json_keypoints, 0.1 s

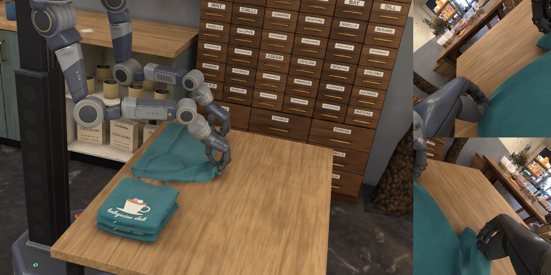R 599 -78 831, 3 1 -100, 91 40 3, 0, tips 15 43 122, 21 57 125, 4 56 124, -13 53 122, -28 55 109. L 541 170 819, 4 0 -100, -100 -1 -4, 0, tips 16 -41 123, 21 -55 125, 4 -54 125, -13 -51 122, -27 -52 109. Base. Camera 884 -1492 1642, -20 87 -44, 96 27 9
{"right": {"points": [595.4, -79.1, 951.0, 589.5, -81.6, 830.8, 607.8, -73.6, 831.4], "thumb": [15.4, 42.8, 121.7], "index": [20.8, 56.6, 124.8], "middle": [3.9, 55.6, 123.7], "ring": [-12.5, 52.6, 121.6], "little": [-27.6, 54.9, 109.0]}, "left": {"points": [536.2, 169.9, 939.1, 530.5, 169.6, 818.8, 550.5, 169.9, 819.5], "thumb": [15.6, -41.1, 122.8], "index": [20.7, -55.5, 125.3], "middle": [4.1, -54.5, 124.6], "ring": [-12.7, -50.6, 122.0], "little": [-27.2, -52.3, 109.2]}, "base": [0.0, 0.0, 0.000]}

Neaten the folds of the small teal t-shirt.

{"right": {"points": [590.0, -79.9, 963.2, 586.2, -81.9, 842.9, 604.7, -74.4, 843.8], "thumb": [16.8, 54.7, 116.7], "index": [20.6, 48.3, 121.6], "middle": [4.1, 53.1, 122.7], "ring": [-12.6, 52.5, 121.6], "little": [-27.4, 55.6, 109.0]}, "left": {"points": [533.0, 169.3, 943.3, 529.6, 169.4, 822.9, 549.5, 169.7, 824.0], "thumb": [17.5, -55.5, 116.6], "index": [20.0, -44.5, 121.1], "middle": [4.3, -50.4, 122.8], "ring": [-12.7, -50.5, 122.0], "little": [-27.0, -52.3, 109.3]}, "base": [0.0, -0.3, 0.000]}
